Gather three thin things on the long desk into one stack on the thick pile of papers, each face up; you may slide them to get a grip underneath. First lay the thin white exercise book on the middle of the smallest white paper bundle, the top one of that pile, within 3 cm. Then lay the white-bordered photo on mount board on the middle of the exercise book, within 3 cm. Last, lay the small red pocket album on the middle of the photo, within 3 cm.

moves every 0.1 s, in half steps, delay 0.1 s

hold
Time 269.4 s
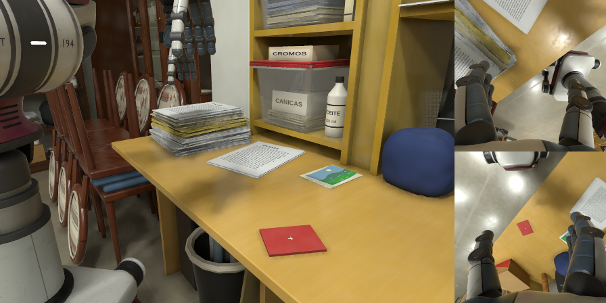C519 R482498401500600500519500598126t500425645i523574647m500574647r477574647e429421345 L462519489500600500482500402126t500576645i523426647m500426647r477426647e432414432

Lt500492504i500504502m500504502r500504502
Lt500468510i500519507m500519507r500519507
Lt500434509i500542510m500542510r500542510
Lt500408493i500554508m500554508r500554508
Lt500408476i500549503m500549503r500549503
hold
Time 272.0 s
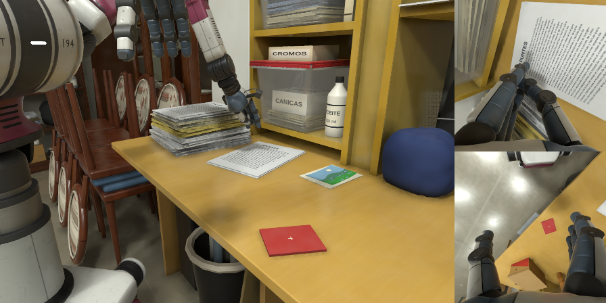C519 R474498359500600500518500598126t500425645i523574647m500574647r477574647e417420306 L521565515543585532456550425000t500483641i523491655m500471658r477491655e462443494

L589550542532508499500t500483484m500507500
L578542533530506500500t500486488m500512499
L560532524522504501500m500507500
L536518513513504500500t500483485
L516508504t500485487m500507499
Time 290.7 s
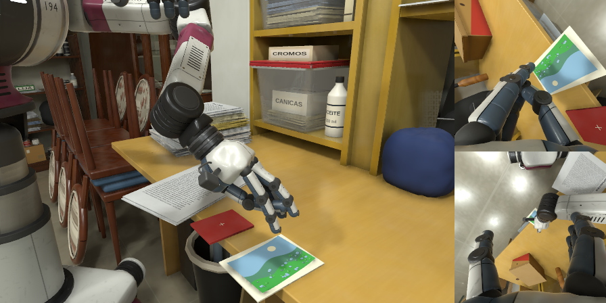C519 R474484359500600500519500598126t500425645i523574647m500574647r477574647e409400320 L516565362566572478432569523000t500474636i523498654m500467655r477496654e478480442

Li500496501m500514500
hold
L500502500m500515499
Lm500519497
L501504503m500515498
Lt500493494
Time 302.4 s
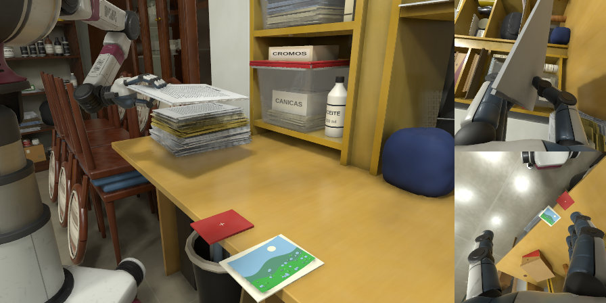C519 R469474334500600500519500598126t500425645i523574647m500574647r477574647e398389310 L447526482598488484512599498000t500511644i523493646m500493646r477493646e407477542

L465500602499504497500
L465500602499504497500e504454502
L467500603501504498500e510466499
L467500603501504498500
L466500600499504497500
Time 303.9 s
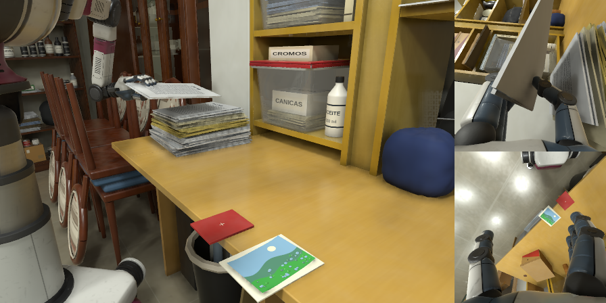C519 R469474334500600500519500598126t500425645i523574647m500574647r477574647e398389310 L424532549595490471510599497000t500511644i523493646m500493646r477492646e392464544

Re502500501 L499560502502500505500e433534493
L497560501502500505500e429538489
L497558501503500506500e449540488
L499554502502500508500e467536489
L500546500502500508500
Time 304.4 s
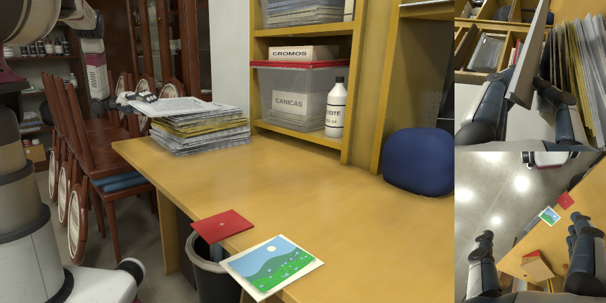C519 R469474334500600500519500598126t500425645i523574647m500574647r477574647e398389310 L423548549596495471505600499000t500511644i523494646m500493646r477492646e376475542

L500540500501500507500
L499528502502500505500
L499514502
hold
hold
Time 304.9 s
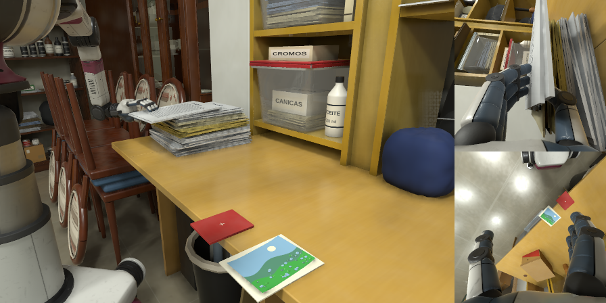C519 R469474334500600500519500598126t500425645i523574647m500574647r477574647e398389310 L423556549596498471502600500000t500511644i523494646m500493646r477492646e373482541

Lt500479489r500511496
L498504499t500489495i500506497m500507497r500505498
Lt500501500i500500501m500501500r500501500
L496502500t500502500i500498500m500499500r500499500
L493502496t500503500i500497500m500498500r500498500
L481502485499500502500t500504500i500497499m500497499r500497499
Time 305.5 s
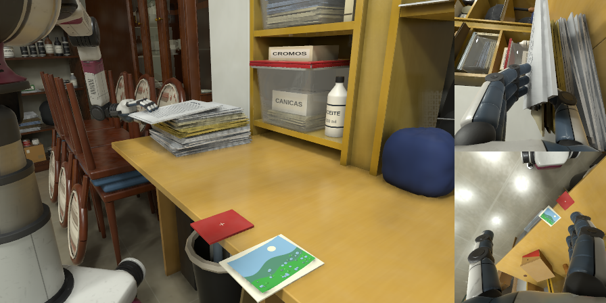C519 R469474334500600500519500598126t500425645i523574647m500574647r477574647e398389310 L423556549596499471501600500003t500512645i523492647m500491647r477490647e372482541

L466502475t500509500i500491499m500491499r500492499
L453500465t500509500i500488499m500487499r500488499
L449500461t500508500i500488500
L448500458i500494500m500494500r500495500
L450498459500500500500i500499501m500499500r500499501
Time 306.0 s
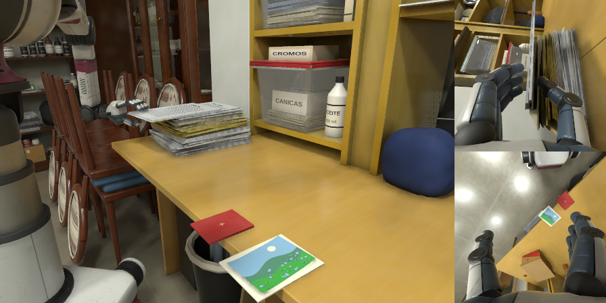C519 R469474334500600500519500598126t500425645i523574647m500574647r477574647e398389310 L413556542596500471500600500025t500521645i523479646m500478646r477479646e369480540

L460494456m500501500
L477490451e489480499
L504482450m500501500e506474506
L529474452e529470514
L541478467e540474515
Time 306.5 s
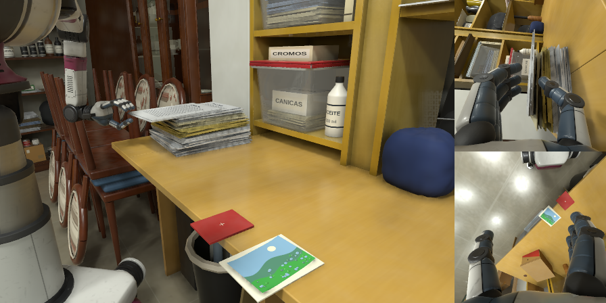C519 R469474334500600500519500598126t500425645i523574647m500574647r477574647e398389310 L406554530596500472500600500028t500523645i523478647m500477646r477478647e365476540

L543486487e539482512
L542492507e532490508
L540496519e524494506
L538500526
L538500526500500500500
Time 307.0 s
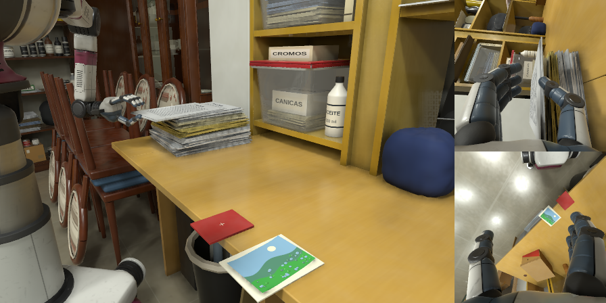C519 R469474334500600500519500598126t500425645i523574647m500574647r477574647e398389310 L417550527596500471500600500028t500524645i523478647m500478646r477478647e374472542

L538500526
L538500526
L540500526
L539500524
L535500524
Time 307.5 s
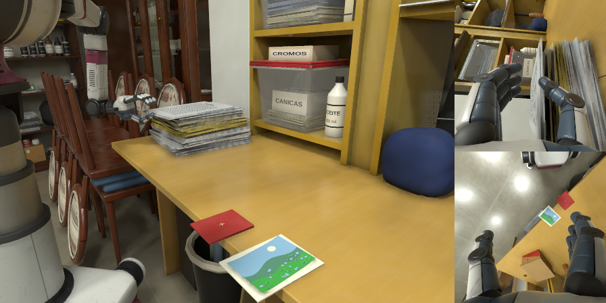C519 R469474334500600500519500598126t500425645i523574647m500574647r477574647e398390310 L427550534596500471500600500028t500524645i523478647m500478646r477478647e381472544

L530500521
L518500512
hold
hold
hold
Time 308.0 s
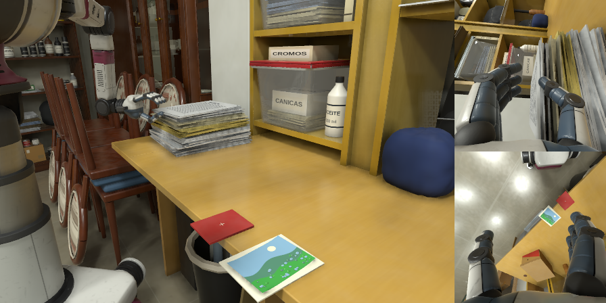C519 R469474334500600500519500598126t500425645i523574647m500574647r477574647e398390310 L434550538596500471500600500028t500524645i523478647m500478646r477478647e385472544

L484496484
L473490467e493488501
Re500498500 L489470453e490466501
Re498498499 L515448444e484444500
L535452432500500500500e485446499
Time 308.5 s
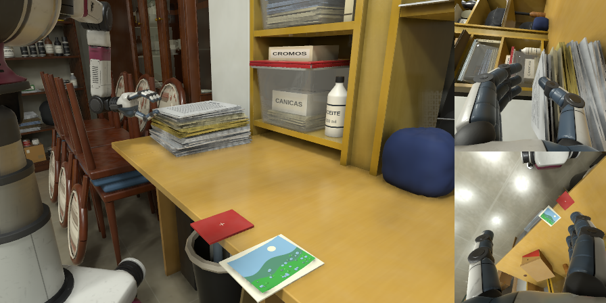C519 R469474334500600500519500598126t500425645i523574647m500574647r477574647e398389310 L431546531596500472500600500028t500524645i523478647m500478646r477478647e384468544

L548470421
L555490416500498500500
L559502413
L560510412500498500500
L560512412
